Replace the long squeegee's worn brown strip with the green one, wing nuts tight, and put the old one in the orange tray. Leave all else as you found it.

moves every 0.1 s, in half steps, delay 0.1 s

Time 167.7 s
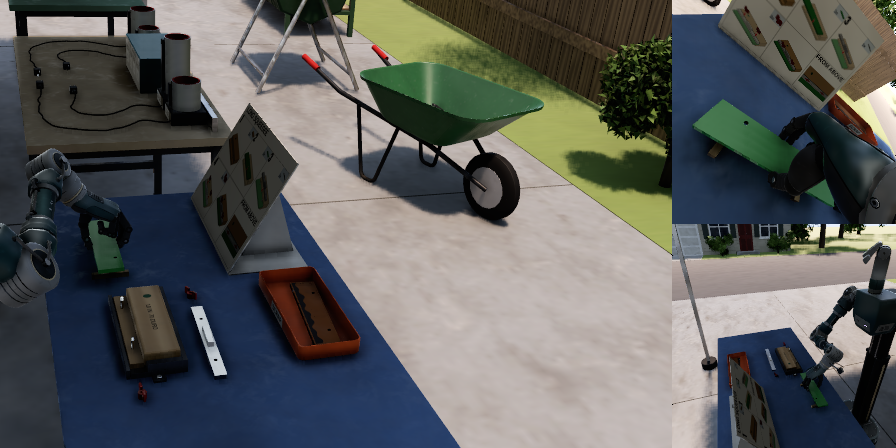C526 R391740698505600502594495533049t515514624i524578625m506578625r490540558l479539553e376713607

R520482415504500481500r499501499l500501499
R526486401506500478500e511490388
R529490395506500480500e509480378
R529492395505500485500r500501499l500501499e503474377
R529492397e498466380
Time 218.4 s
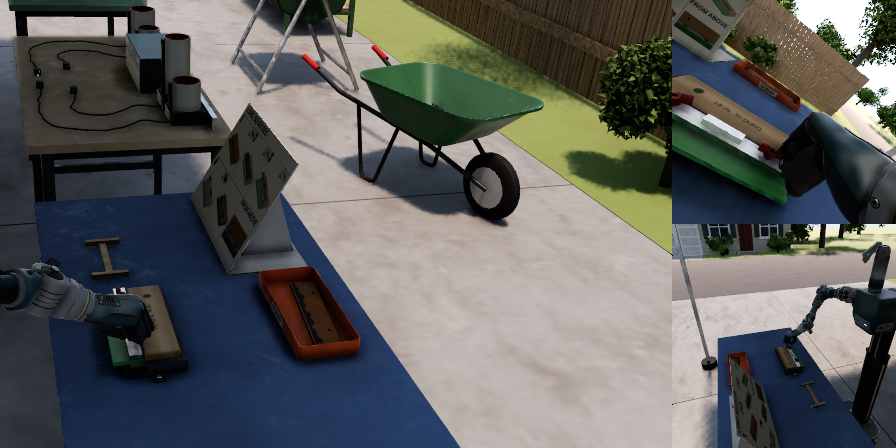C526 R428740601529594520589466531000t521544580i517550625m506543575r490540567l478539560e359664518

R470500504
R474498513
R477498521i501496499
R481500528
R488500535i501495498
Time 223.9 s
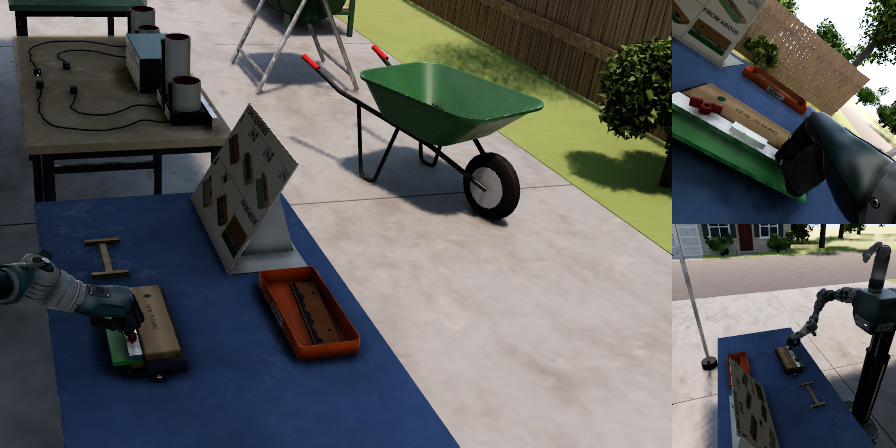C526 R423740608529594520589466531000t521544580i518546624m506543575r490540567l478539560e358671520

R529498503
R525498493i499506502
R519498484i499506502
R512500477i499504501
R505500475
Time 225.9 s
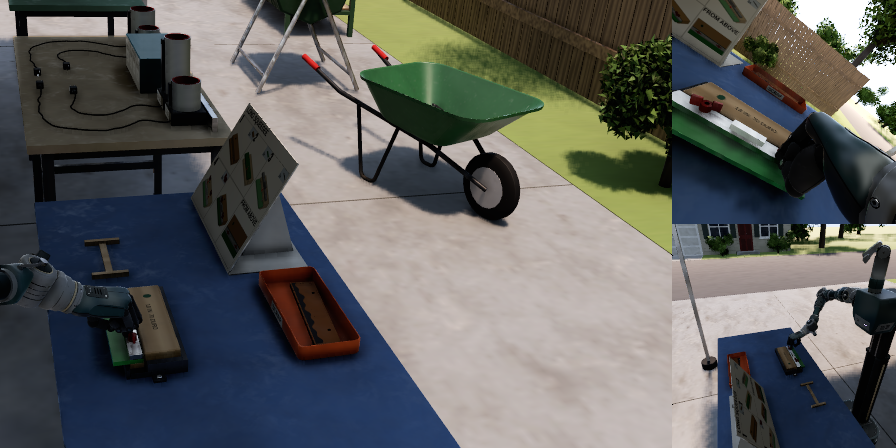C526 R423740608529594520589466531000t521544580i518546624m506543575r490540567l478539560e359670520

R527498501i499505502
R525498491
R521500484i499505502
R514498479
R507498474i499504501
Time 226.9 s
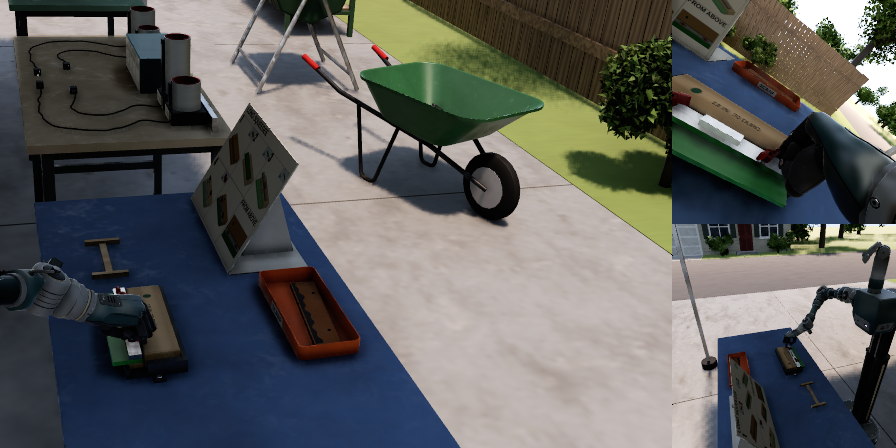C526 R429740601529594520589466530000t521544580i516554626m506543575r490540567l478539560e358665518

R469498506i501492498
R476498511
R490496510
R498484511
R500466510i501495498
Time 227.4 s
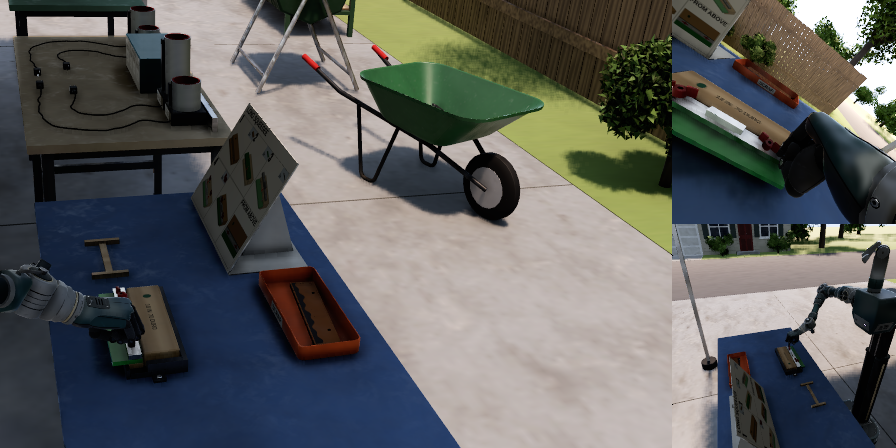C526 R425740598529594519589466530000t521544580i517550625m506543575r490540567l478539560e357662517

R497454525
R493460548
R485474580i500501500
R477486616i499506503e521594535
R484498617e528608552
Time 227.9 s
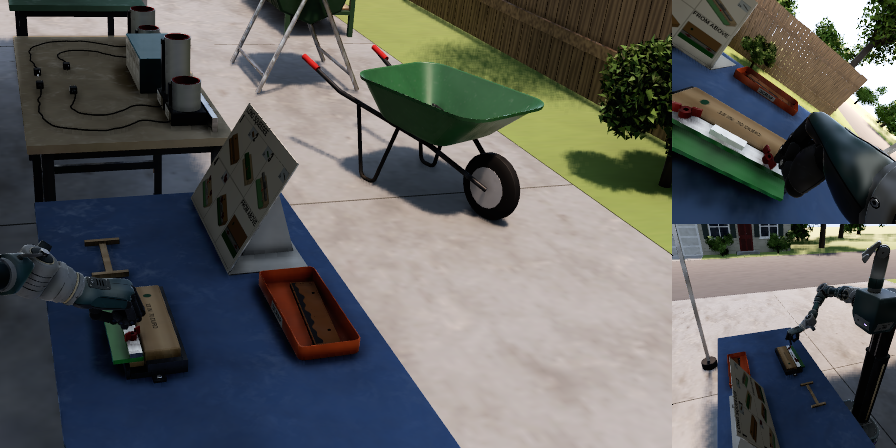C526 R424732605529594520589466531000t521544580i518542622m506543575r490540567l478539560e359664518

R483500611i500502501
R481500601i499503501
R481498591
R484498576
R488498557
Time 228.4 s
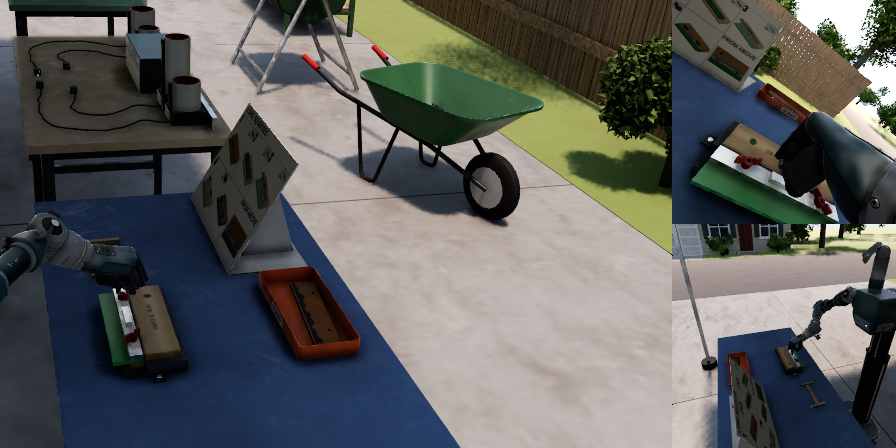C526 R420732634528594520589467531000t521544580i517547624m506543575r490540567l478539560e366692536

R493500536
hold
R496498503
hold
hold
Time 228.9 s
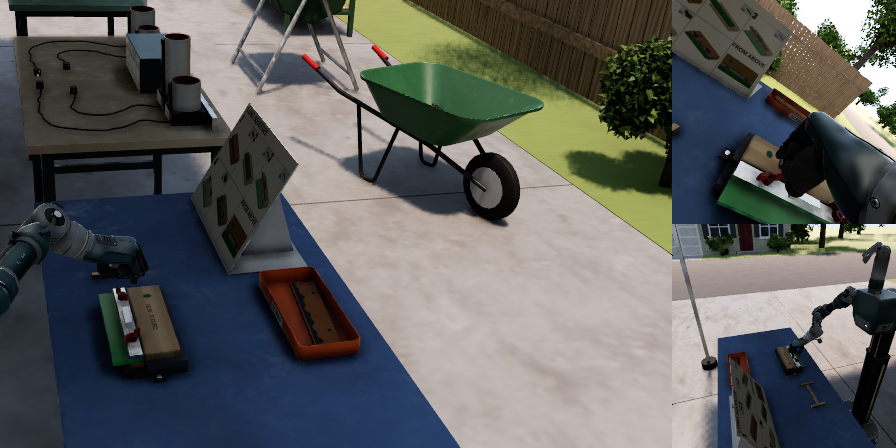C526 R418731642529594520589466531000t521544580i517548624m506543575r490540567l478539560e368699543

R498500502
R498502502e504494497
R496516503e500498498
R494532501
R492538501
R494532499
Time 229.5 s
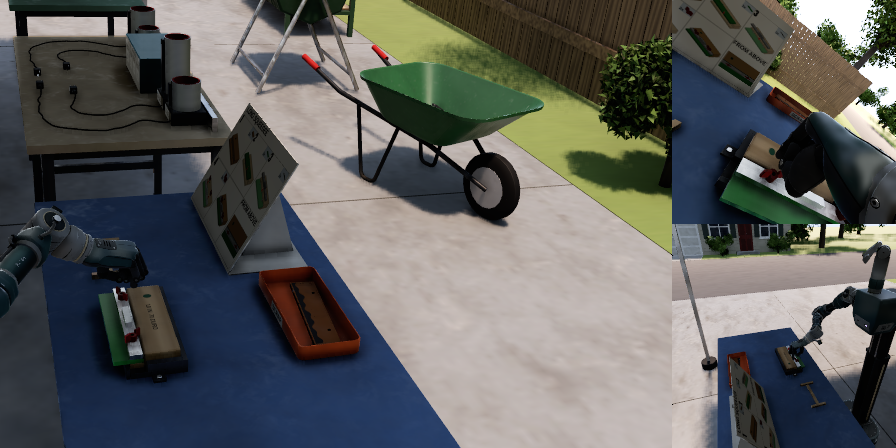C526 R418735643529594520589467531000t521544580i517548624m506543575r490540567l478539560e367700543

R496518491
R498506480
R497500474
R491498475
R482498481
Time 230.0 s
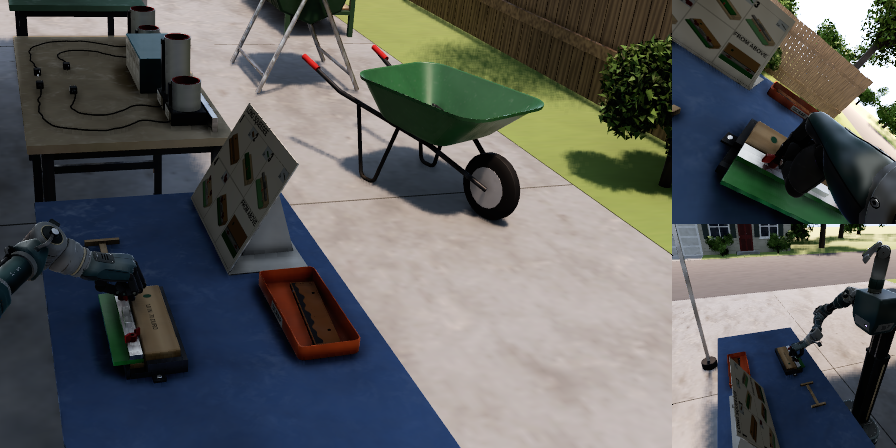C526 R418740639529594520589466531000t521544580i517548624m506543575r490540567l478539560e364698540

R477500486i500498500
R474500491i500498500
R471500497i500498499
R471500508i501497499
R473500517i500497499
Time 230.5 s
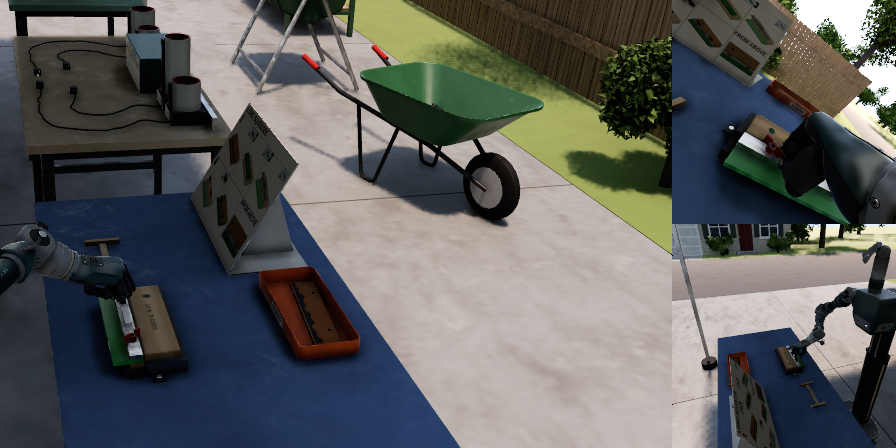C526 R413740635529594520589466530000t521544580i517551625m506543575r490540567l478539560e361697536

R478500525i501496499e505512515
R483498530i501496499e508514519
R493498536i501496499
R502500534i501497499
R513498528i500499500
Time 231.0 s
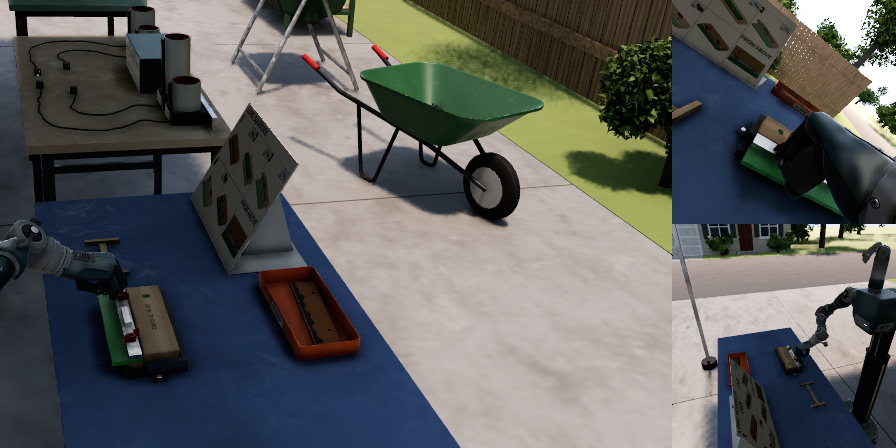C526 R408740640529594519589467530000t521544580i518546624m506543575r490540567l478539560e361701540

R520498521i499501500
R525498512
R525498503i500501500
R526498495500500500500
R522500488i499502501
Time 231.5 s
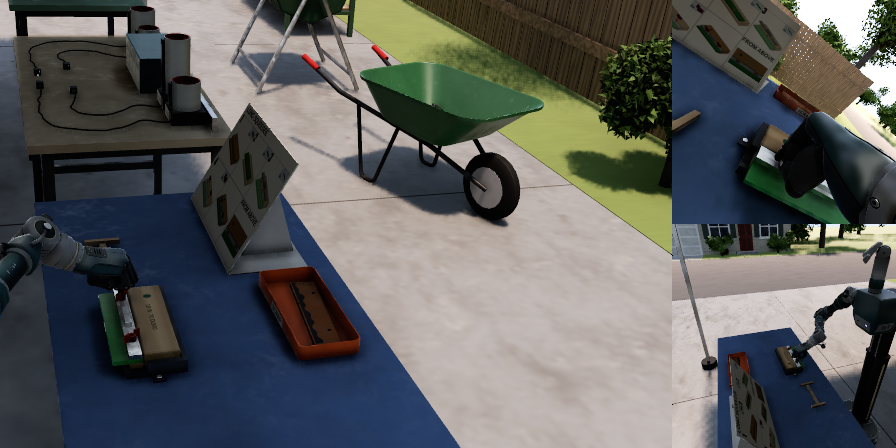C526 R414739645528594520589467531000t521543580i518543623m506543575r490540567l478539560e364703545

R517500481i499503501
R510500476i499504501
R504500469
R500502465i499505502
R488502472i499505502
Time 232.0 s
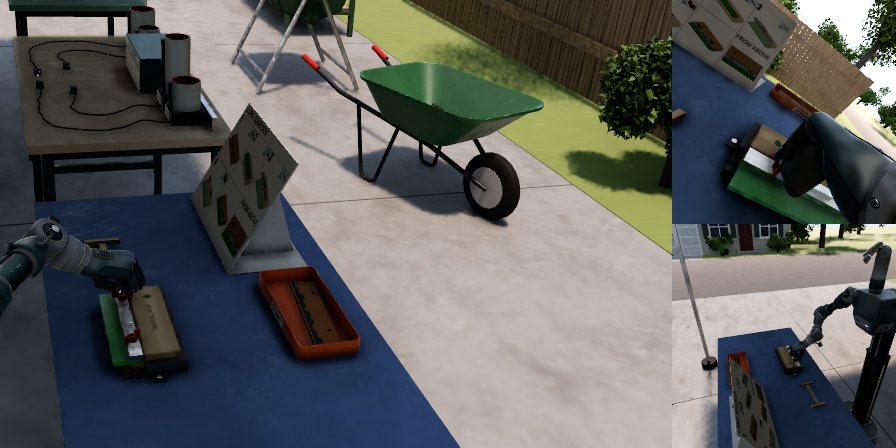C526 R417739640528594520589467531000t521544580i518545623m506543575r490540567l478539560e365699541

R478502480i499506502
R469500490
R469500498
R471500506i500499500
R472500513i500499500e499506504
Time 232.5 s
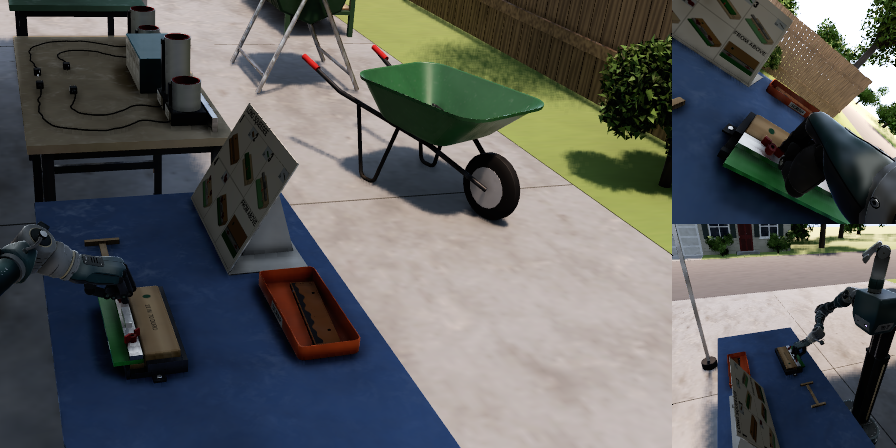C526 R413739635529594519589467530000t521544580i516554626m506543575r490540567l478539560e361697536

R476500523i500498499
R481500530i500497499
R487500537i500496499
R496500544i500496499
R509500539i501495499
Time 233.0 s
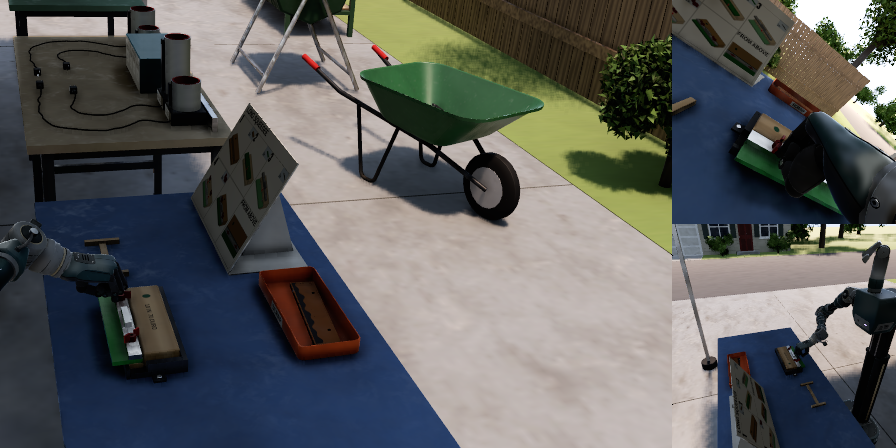C526 R409739638529594519589467530000t521544580i517549625m506543575r490540567l478539560e361701539

R519500525i500499500
R525500512
R525500503i500501500
R524498497i499504501
R523498492i499504501
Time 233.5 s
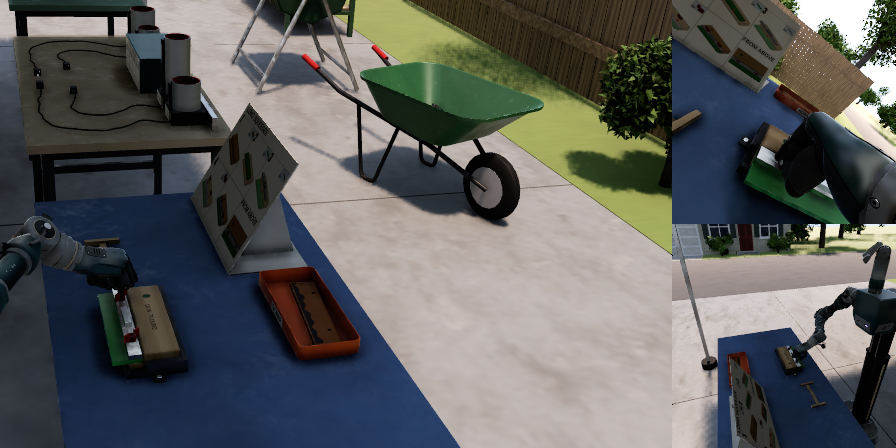C526 R413740645528594520589467531000t521544580i518543623m506543575r490540567l478539560e364703545

R519500484i499504502
R512500477i499503501
R505500473
R497500472i499504501
R487500476
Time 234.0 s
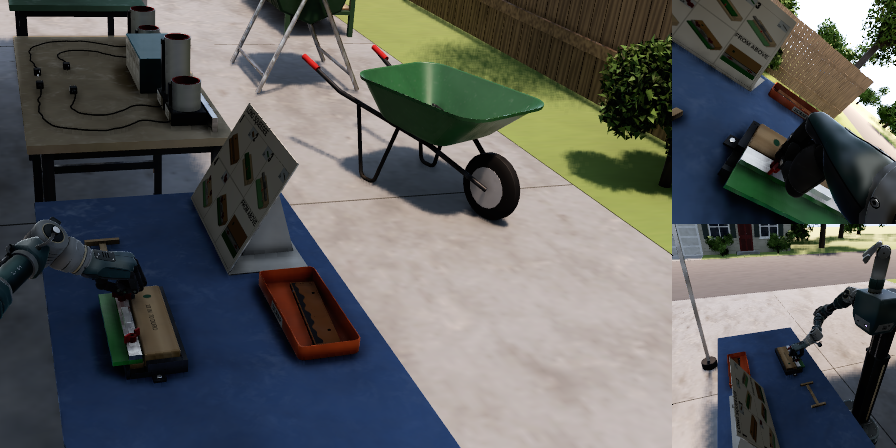C526 R418739640528594520589467531000t521544580i518546624m506543575r490540567l478539560e364700541

R478500480e492480477
R473500487i499505501
R470500493
R470502502
R471502510
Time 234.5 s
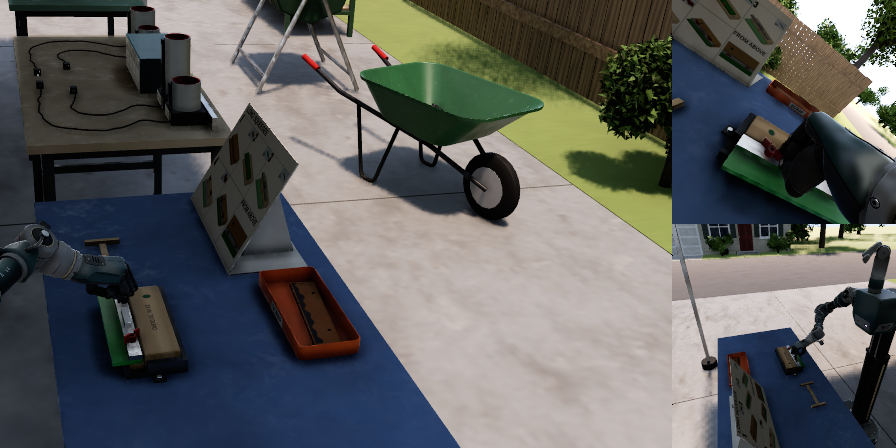C526 R414739635529594520589467530000t521544580i517550625m506543575r490540567l478539560e362696536

R473500519
R477500527i500501500
R488500531i500501500
R495500538i500501500
R506498533i499503501
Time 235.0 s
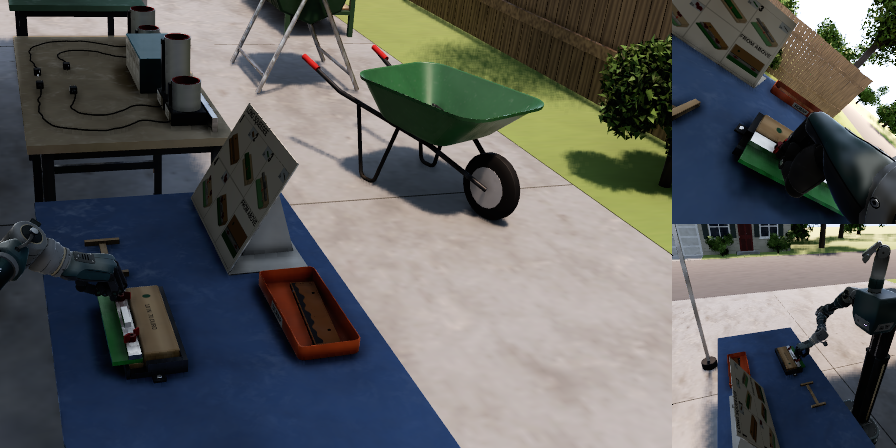C526 R409740639528594519589467530000t521544580i517548624m506543575r490540567l478539560e361701539

R513498526i499504501
R509498515i499504501
Ri499504501
Ri499505502
Ri499506502
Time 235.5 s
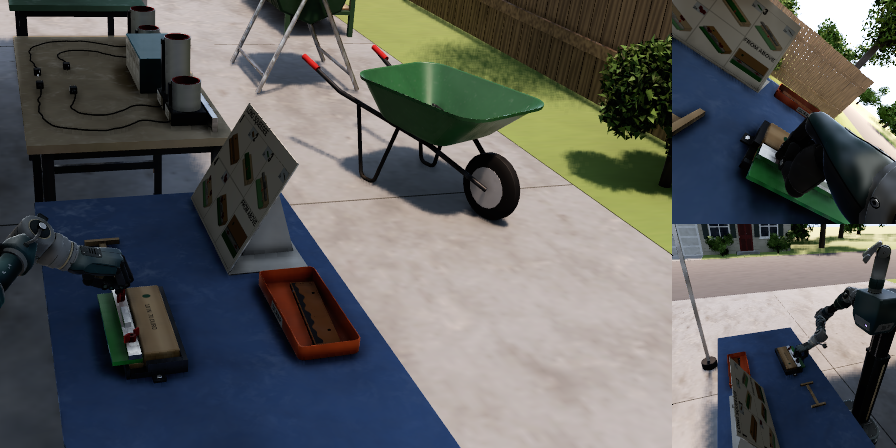C526 R410739644528594520589467531000t521544580i517547624m506543575r490540567l478539560e362704544

R500500502
Ri500502500
R500498502
R509498504
R517500505i499505501
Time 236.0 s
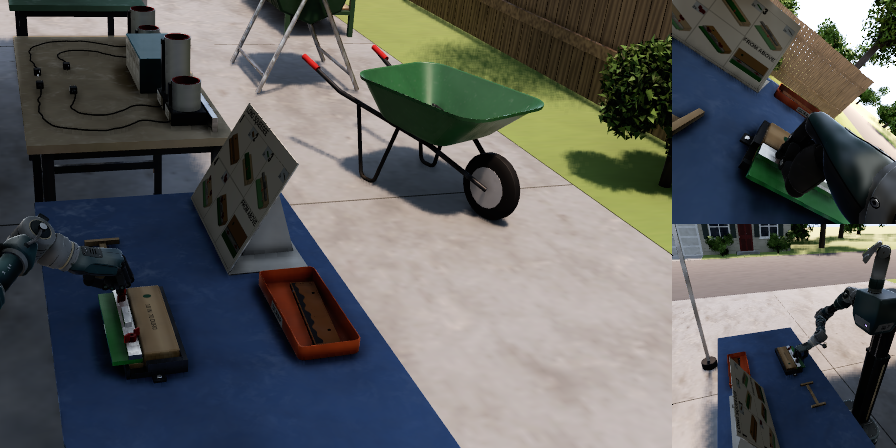C526 R411739644528594520589467531000t521544580i517547624m506543575r490540567l478539560e362704544

R524500499i499505502
R525498493
R522498486i499505502
R514500479i499505501e506476478
R505500475
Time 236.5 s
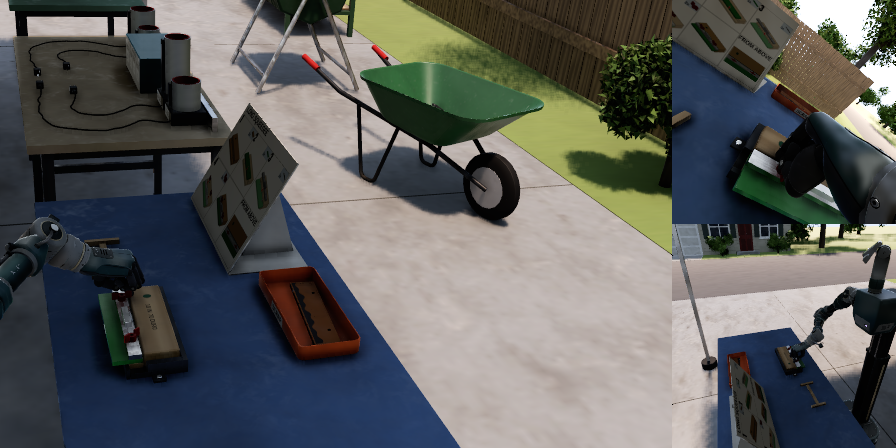C526 R417739643528594520589467531000t521544580i517548625m506543575r490540567l478539560e364702544

R497500474
R489500476
R482500479i499504501
R477500484
R472500491
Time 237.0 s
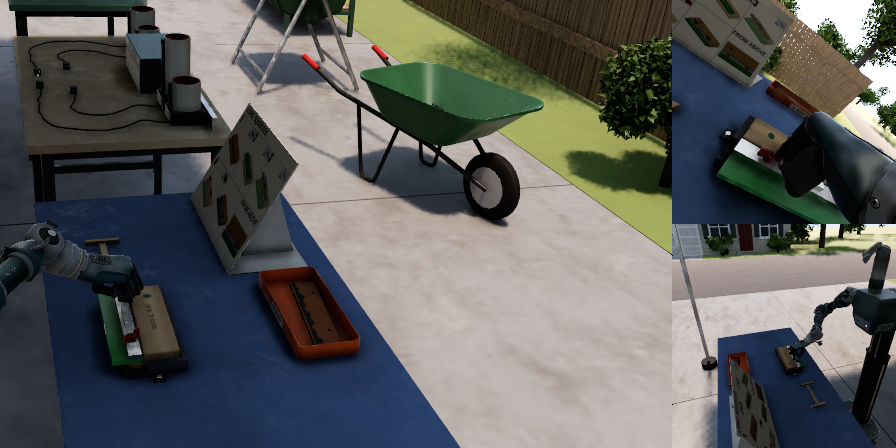C526 R416739637528594520589467531000t521544580i517549625m506543575r490540567l478539560e363697538

R471498499
R471500508i499500500
R475500517i500499500
R478500525i500498499
R484498532
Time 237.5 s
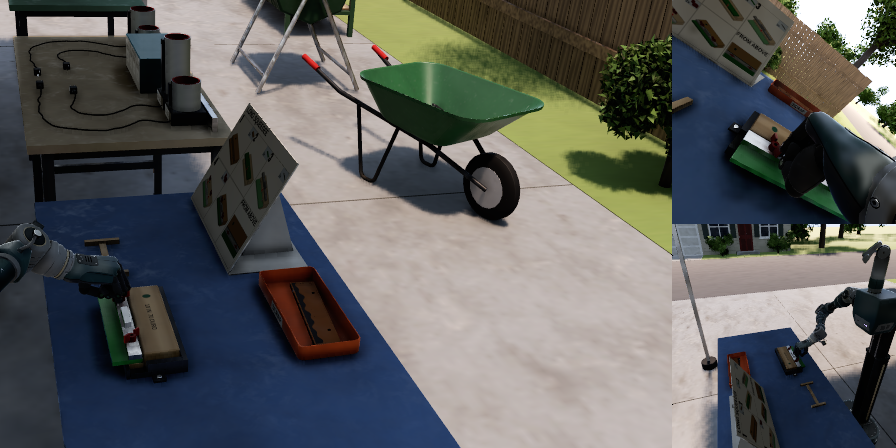C526 R410740636529594519589467530000t521544580i516552626m506543575r490540567l478539560e360698537

R491498538
R502500540i499503501
R512500532
R520500521i499503501
R526498509i500501501
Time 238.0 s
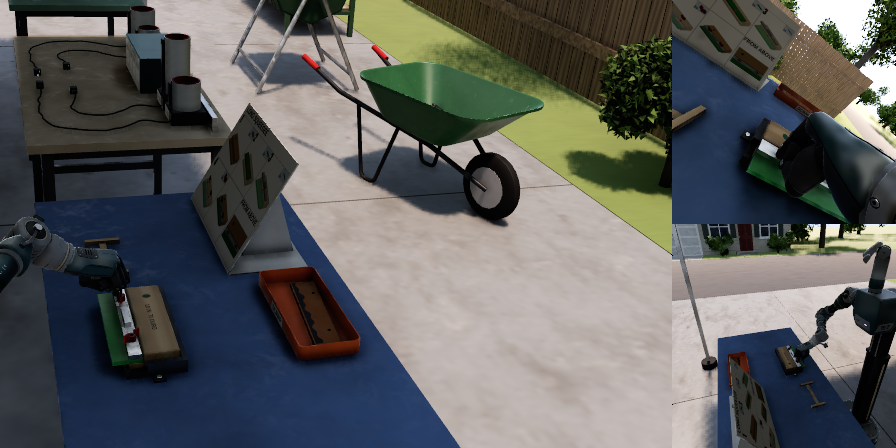C526 R409740643528594520589467531000t521544580i517549625m506543575r490540567l478539560e361704544

R527498501e518488501
R526498495i500501500
R522498488
R517498483i499502500
R510498476i499502501
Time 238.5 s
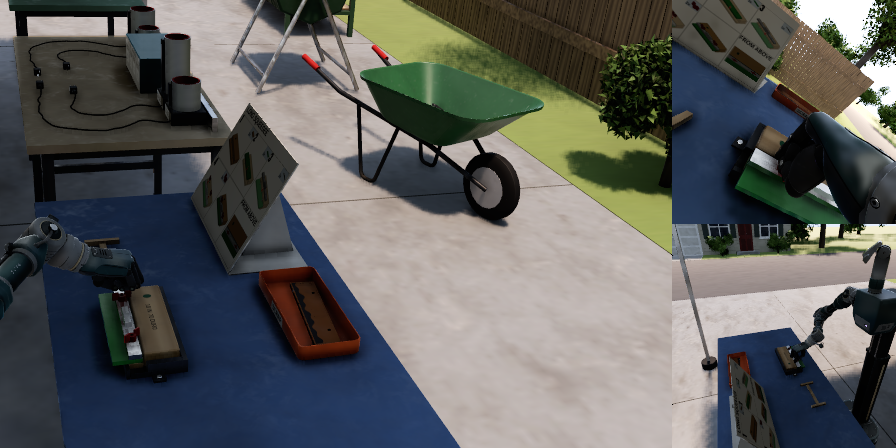C526 R416740643528594520589467531000t521544580i518545623m506543575r490540567l478539560e365702544

R501500473
R491500473i499502501
R485500476i499503501
R478498482
R473500489
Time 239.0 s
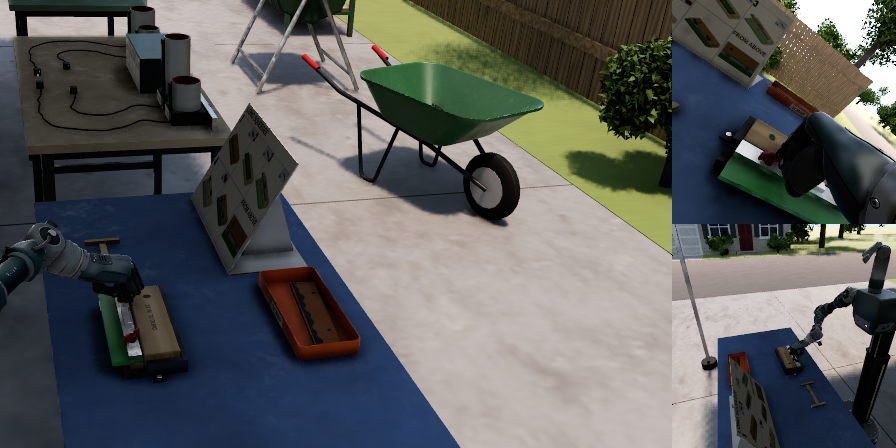C526 R417739637528594520589467531000t521544580i517549625m506543575r490540567l478539560e363697538

R471500497i500498499
R472500503
R484498501i500497499
R498492498i501493498
R502478500i501491498
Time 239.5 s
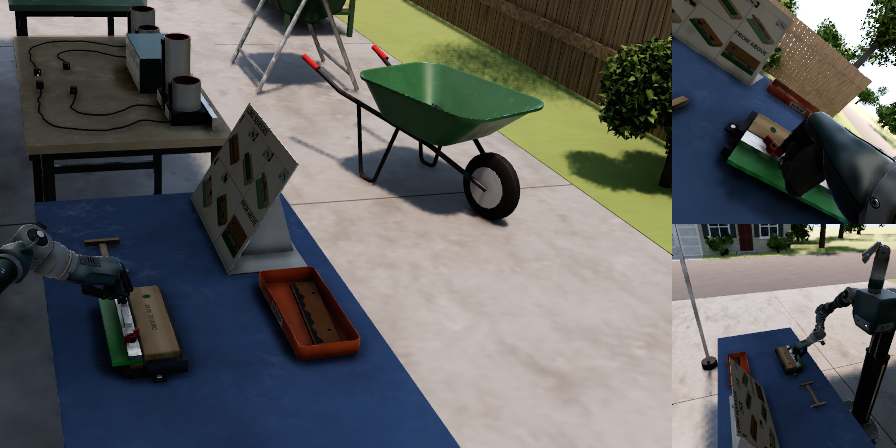C526 R412740635529594519589467530000t521544580i516557627m506543575r490540567l478539560e360697536

R500464502498498500500
R499460504493492507500i501493498
R498464509488484512500i501494498
R500474510485478515500
R498484513483476517500i500501500
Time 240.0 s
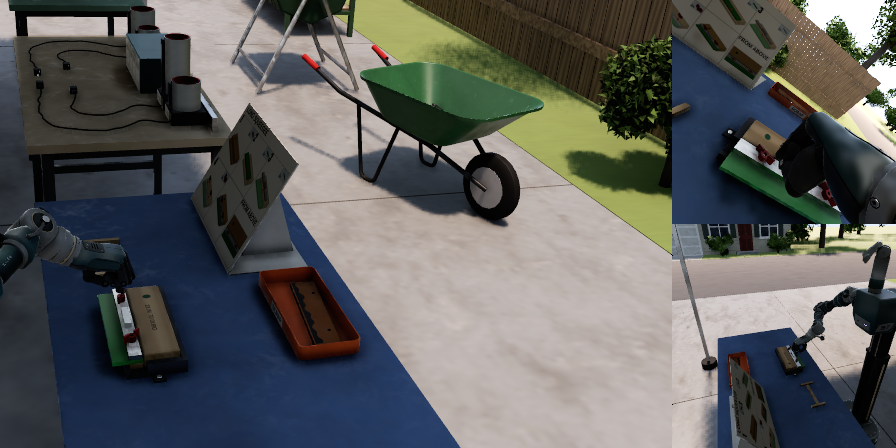C526 R413732635523596517589472537000t521544580i517547624m506543575r490540567l478539560e366693536

R500490510483478517500
R498490511483478517500i500501500
R498490513483478517500i500501501e539474515
R498492513485478517500e536478516
R498494509490486510500
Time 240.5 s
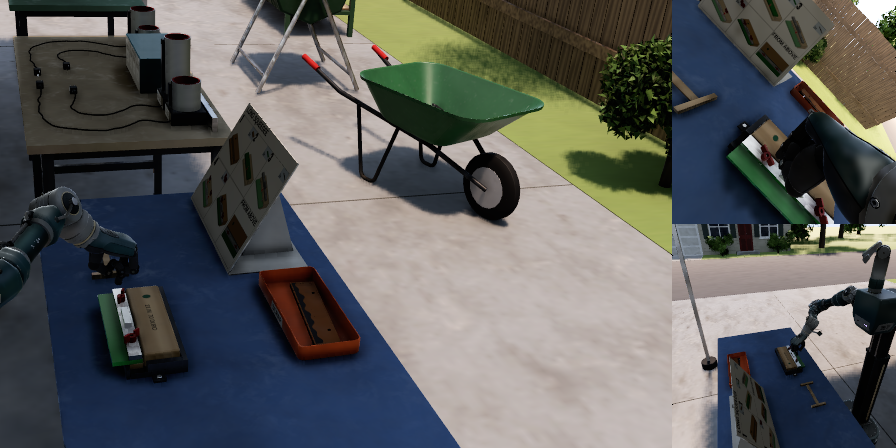C526 R412729638505600504581494558000t521544580i517548624m506543575r490540567l478539560e376687539

Ri500499500
R496498501
hold
hold
hold
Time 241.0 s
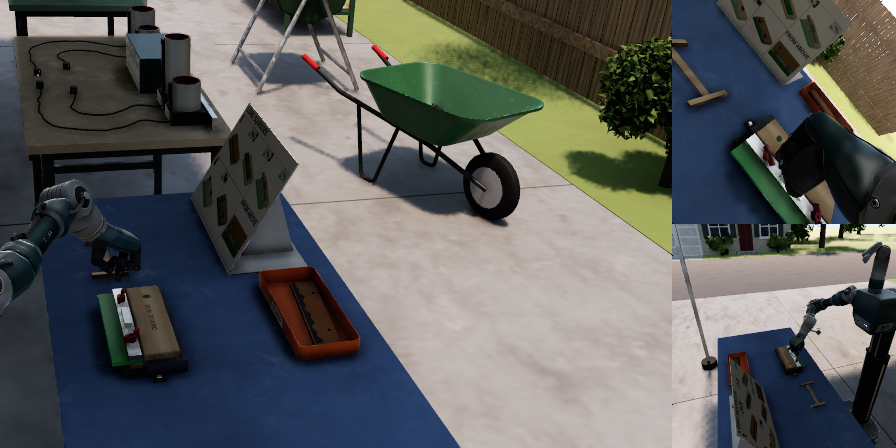C526 R412728638500600500578500563000t521544580i517547624m506543575r490540567l478539560e379686541

R498500500
R498500500
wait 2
Rt500500502i499504501
Rt499498518i499518504m500501511r500499504l500499501
Rt497481538i499537504m498514534r499501524l501497514
Rt495458541i501550501m498537547r497527550l499510538
Rt496448525i503539498m498558538r497555550l495544546
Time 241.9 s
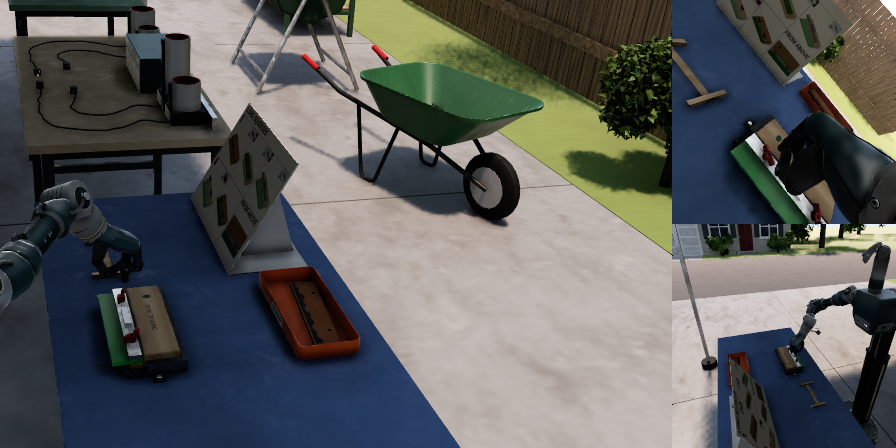C526 R412729638500600500578500563008t519536608i516570629m505548598r490538582l479536568e378686541

Rt498462507i505526496m500543517r498564529l493566527
Rt499481498i503513496m500525501l496551506
Rt499493498i502507498m500512499r500517498l499527493
Rr500506499l500509495
R498500500l500505498
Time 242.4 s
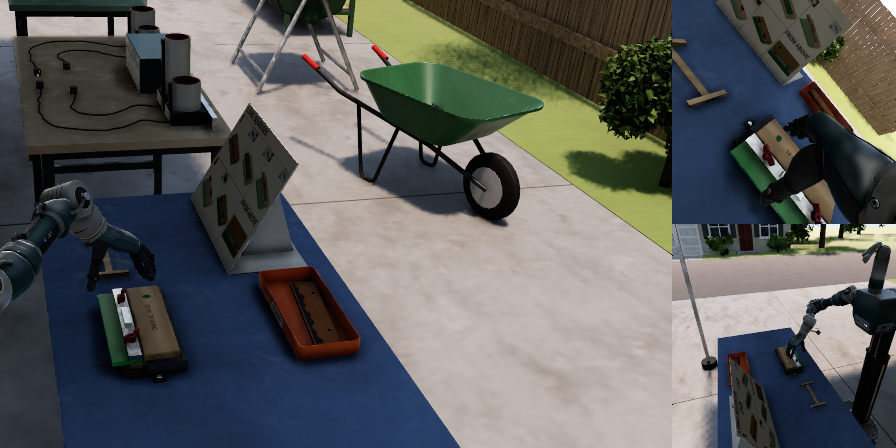C526 R412729638500600500578500563096t515489623i521604625m504604625r487604622l472601604e379686541

Rt500499500
Rl500499501
R498502502500494502500t500510501i500495501m500495500r500495500l500497502
R496506503500482502500t500512501i500489501m500489500r500489500l500492504
R496508501500470500500t500512501i500488501m500488500r500489500l500492504
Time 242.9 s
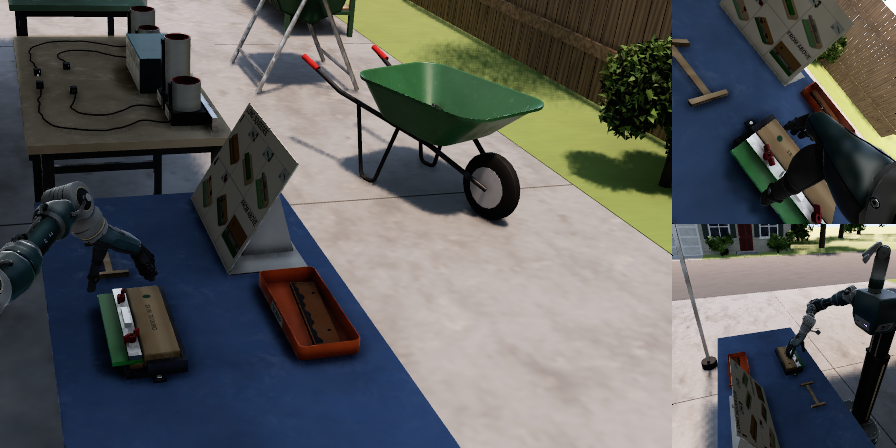C526 R412729638499600500575500566095t515493624i521603625m504603625r487603622l472602604e378685540

R496504501500458500500t500511500i500488500m500488500r500489500l500492504
R498500500500452500500t500513500i500488500m500488500r500489500l501493503
R498498500502450500500t500513500i500489500m500488500r500489500l501491502
R498498500502450500500t500513500i500488500m500488500r500489500l500488501
R498498502500450500500t500504500i500494500
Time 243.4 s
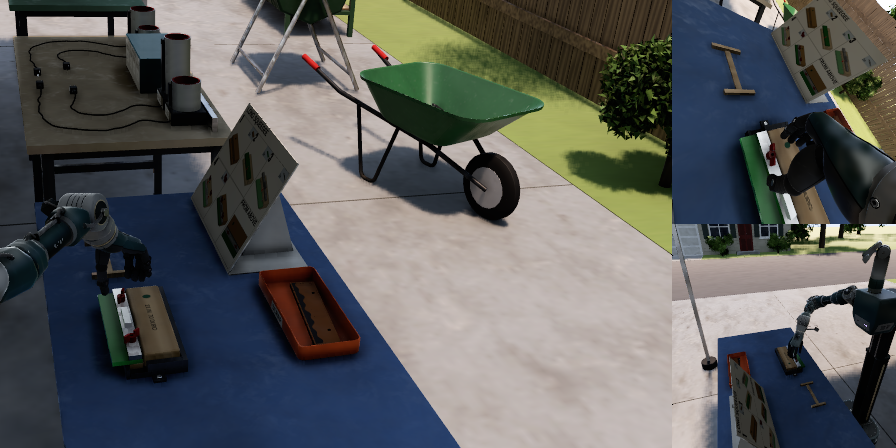C526 R412730638499600500543500590057t515512624i521583625m504584625r487585622l473588609e379679537

R498500502500452500500t500504500i500498500m500499500r500493500l500494500
R498500502500452500500t500499500i500498500m500498500r500498500l500499500
R498498500500450500500t500503500i500496500m500496500r500495500l500496500
R496498501500448500500t500502500i500498500m500498500
R496500501500450500500t500510499i500495499m500497499
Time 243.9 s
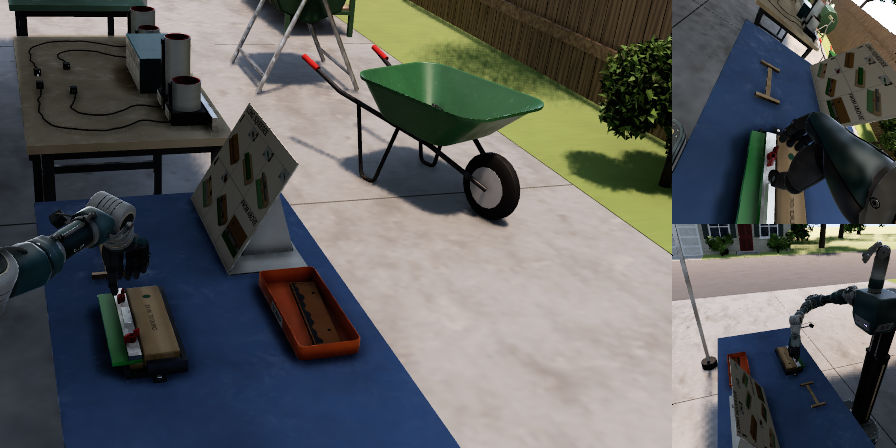C526 R412730638499600500499500600044t515517624i521576626m504576625r487577622l472579609e383677539

R498500502500450500500t500501500i500499500m500499500
R498498502500450500500t500506499i500495499m500497499
R498498500500450498500t500497500i500501500m500499500
R496500501500450498500
R496500501500450500500
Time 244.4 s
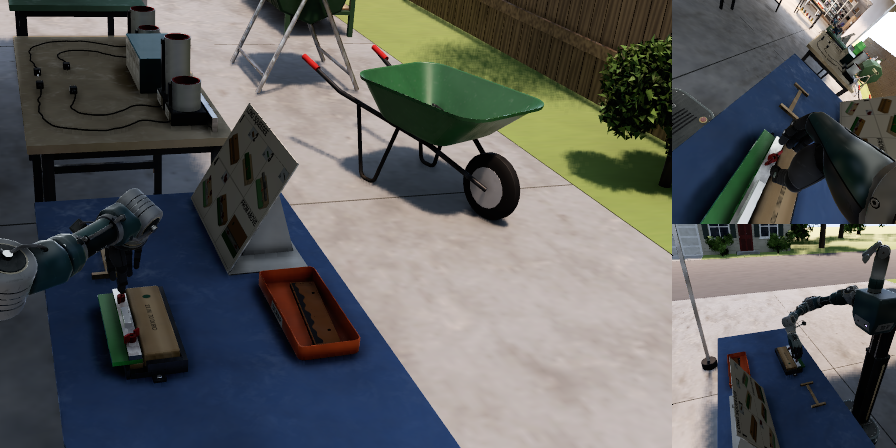C526 R412730638500600500454500589037t515522624i521573625m504574625r487575622l472577609e388678546

R498498502500450500500e525500536
R498500502500450500500
R498500502498452500500
R498500500498452500500
R496498501500462500500
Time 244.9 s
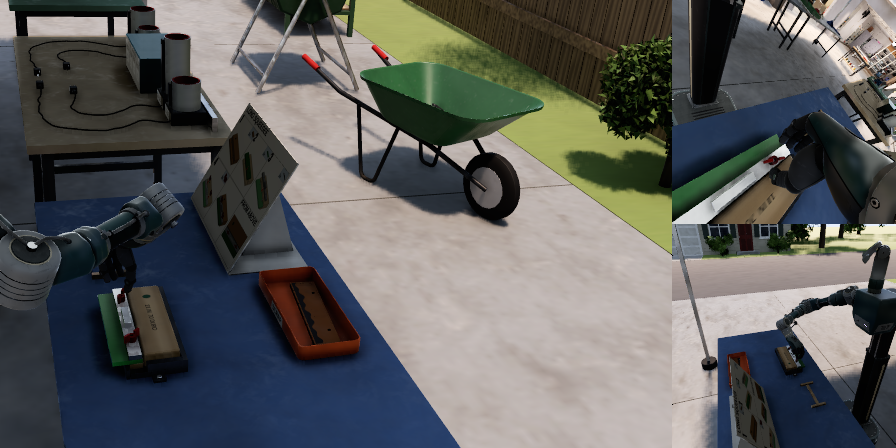C526 R412730638499600500419499559040t515520624i521574625m504574625r487575622l472577609e394679556

R496498501500480500500
hold
hold
hold
R498502500500486498500t500504500i500496500m500496500r500494500l500494500
R500504500500470498500
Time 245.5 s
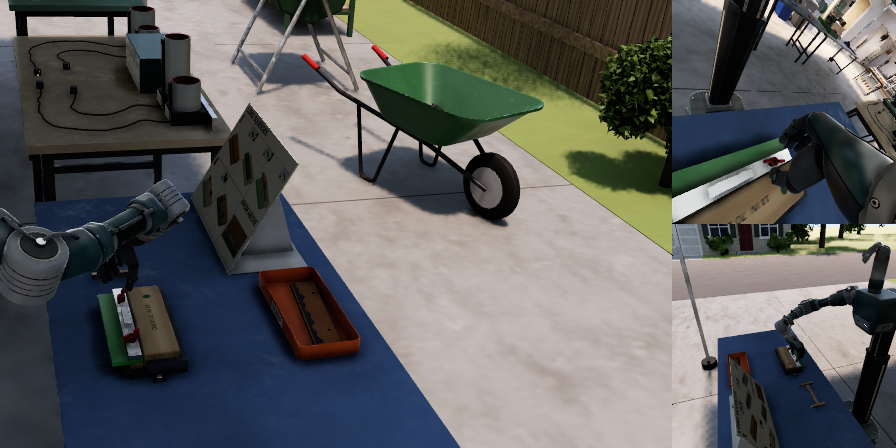C526 R412730638499600500412499548040t515520624i521574625m504574625r487575622l472577609e396679560

R500504500500462498500t500504500m500496500
R498506500498462498500t500500501i500499500m500500501
R496516501498468498500t500506499i500497500m500499500
R498526498498478500500t500501500i500499500m500498500
R498526498500488500500t500506499i500498500
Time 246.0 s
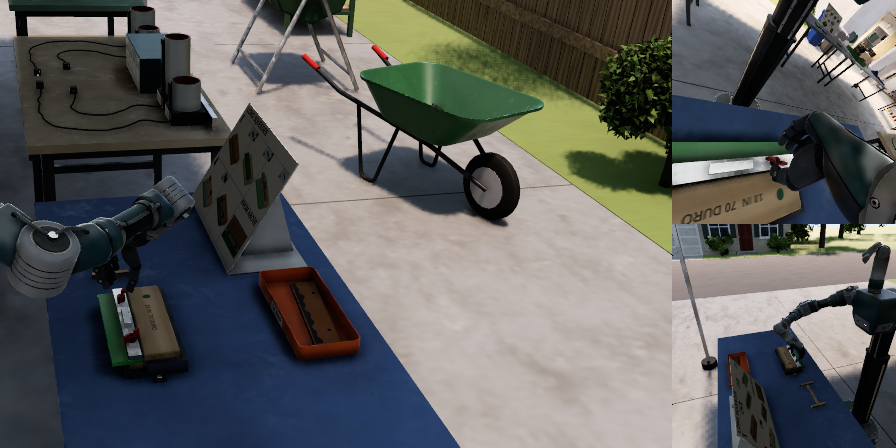C526 R412732638500600500402501519032t515524624i521570625m504571626r487569622l472571609e399680567

R498522500t501513497i500494499m500495499r500496500l500496500
R498512502t500503500i500496500m500496500r500494500l500495500
R498506502t500501501m500496500r500494500l500495500
Rt499498502i500498501m500496501r500494500l501495500
R496502501i500497500m500496500r500494500l501495500
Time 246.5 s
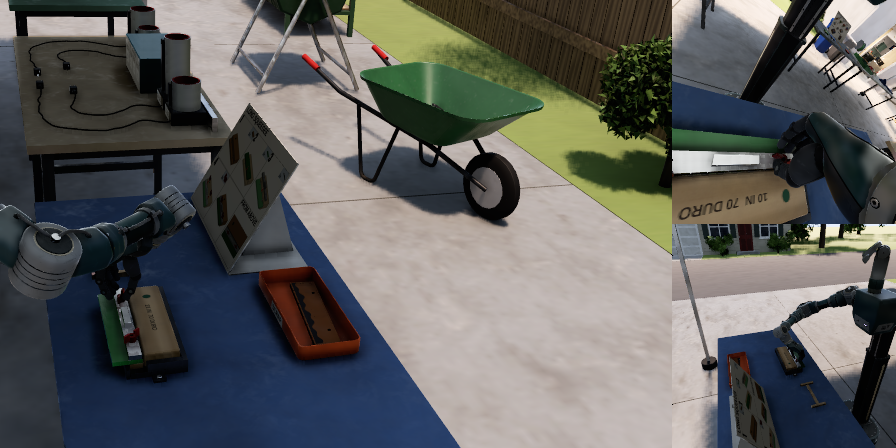C526 R412737637500600500401500514019t515532623i521565625m504565625r487563622l472567609e398682568

Rt500503500i500496500m500495500r500494500l500495500
R498502500t500504500i500495500m500495500r500494499l500495500
Rt500504500m500495500r500494499l500495500
R498502500t500504500i500496500m500500499r500499499l500495500
Rt500504500i500495500m500501499l500495500e504492499
